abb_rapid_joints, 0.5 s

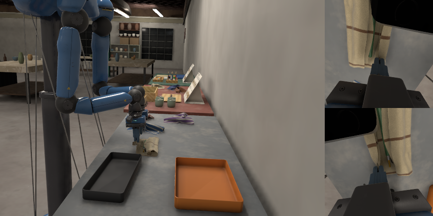R joints -27 -13 113 -1 -96 -63, 336 -91 863, 6 0 -100, 100 0 6, 3. L joints -36 -9 109 -3 -97 -54, 335 41 863, 7 1 -100, -100 0 -7, 2. Torso joints 768. Base. Camera 523 -1439 1342, -4 97 -22, 100 5 4
T_ROB_R: MoveAbsJ [-27.2,-13.5,112.8,-1.5,-96.0,-62.8], vmax, fine, tool0;
T_ROB_R: g_MoveTo 2.6;
T_ROB_L: MoveAbsJ [-36.2,-9.3,109.1,-2.5,-96.9,-54.2], vmax, fine, tool0;
T_ROB_L: g_MoveTo 1.9;
Set_torso [768.2];
Set_base [0.0,0.0,0.0];

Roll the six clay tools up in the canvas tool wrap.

T_ROB_R: MoveAbsJ [-26.0,-10.5,116.3,-3.3,-99.4,-64.5], vmax, fine, tool0;
T_ROB_R: g_MoveTo 5.8;
T_ROB_L: MoveAbsJ [-34.5,-6.8,112.8,-4.5,-99.9,-56.6], vmax, fine, tool0;
T_ROB_L: g_MoveTo 5.6;
Set_base [0.0,0.2,0.0];
